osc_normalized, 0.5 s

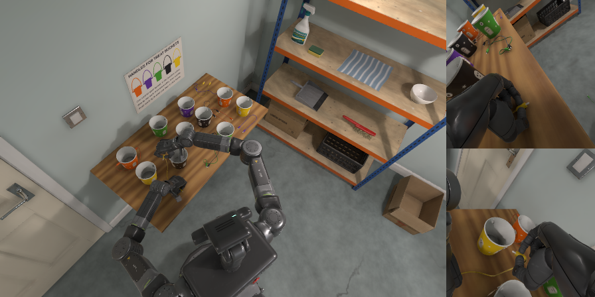R 624 -71 968, 11 14 -98, 60 78 18, 0, tips 18 36 106, 19 54 108, 6 45 63, -10 43 56, -22 41 51. L 481 -73 798, -5 -1 -100, -30 96 0, 0, tips 18 -35 106, 19 -54 109, 6 -44 66, -10 -40 59, -21 -40 54. Base. Camera -36 133 2143, 38 -36 -85, -60 -79 7

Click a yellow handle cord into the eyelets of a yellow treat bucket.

[0.003, -0.002, 0.035, -0.005, 0.006, -0.007, 1.00, 0.000, 0.000, 0.000, 0.000, 0.000, 0.000, 0.000, 0.000, 0.000, 0.000, 0.000, 0.000, 0.000, 0.000, 0.000, 0.001, 0.000, 0.149, 0.000, 0.000, 0.000, 0.99, 0.008, -0.057, -0.031, 0.011, 0.050, -0.039, 0.000, -0.007, -0.021, 0.001, -0.004, -0.010, -0.003, -0.007, -0.007, 0.000, 0.000, 0.000]
